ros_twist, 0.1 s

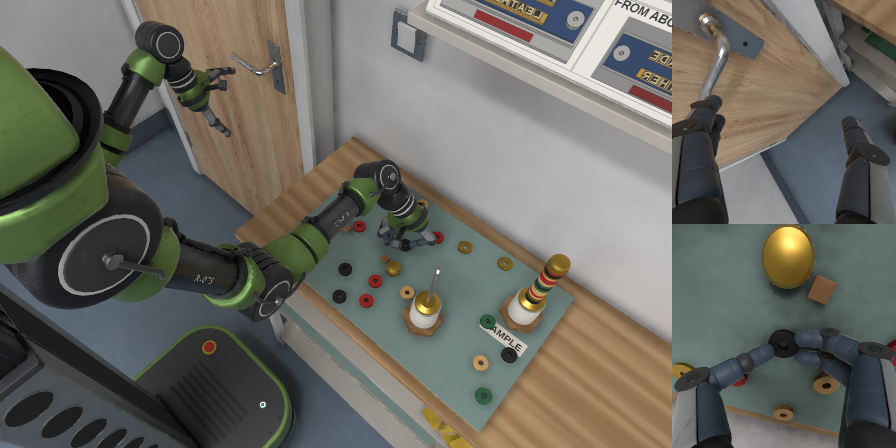R 603 -264 817, 3 -5 -100, -42 91 -5, 20, tips 0 -18 128, 12 19 131, -12 18 131. L 530 258 997, 64 10 -76, -61 -53 -59, 126, tips 0 75 145, 12 -74 147, -12 -74 147. Base. Camera 80 -552 1775, 39 39 -83, 68 -73 -2

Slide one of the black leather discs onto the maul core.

right_twist: {linear: {x: -0.001, y: -0.001, z: 0.087}, angular: {x: 0.00, y: 0.00, z: 0.00}}
right_gripper: {position: 0.005}
right_thumb: {thumb_x: 0.000, thumb_y: 0.000, thumb_z: 0.000}
right_index: {index_x: 0.000, index_y: 0.000, index_z: 0.000}
right_middle: {middle_x: 0.000, middle_y: 0.000, middle_z: 0.000}
left_twist: {linear: {x: 0.000, y: 0.000, z: 0.000}, angular: {x: 0.00, y: 0.00, z: 0.00}}
left_gripper: {position: 0.126}
left_thumb: {thumb_x: 0.000, thumb_y: 0.000, thumb_z: 0.000}
left_index: {index_x: 0.000, index_y: 0.000, index_z: 0.000}
left_middle: {middle_x: 0.000, middle_y: 0.000, middle_z: 0.000}
cmd_vel: {linear: {x: 0.000, y: 0.000}, angular: {z: 0.00}}
